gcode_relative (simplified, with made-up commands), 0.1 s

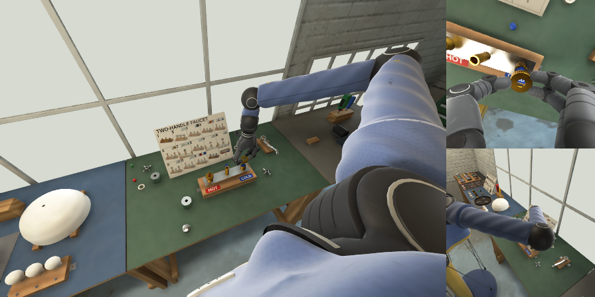R 554 -491 145, 0 0 -100, 5 -100 0, 31, tips 0 -28 158, 15 26 160, -15 25 160. Base. Camera 122 -56 846, 58 -40 -71, -57 -82 0

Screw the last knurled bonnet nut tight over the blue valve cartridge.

G91 G1 X0.2 Y0.1 Z-4.0 A0.0 B0.0 C0.0 S15.9
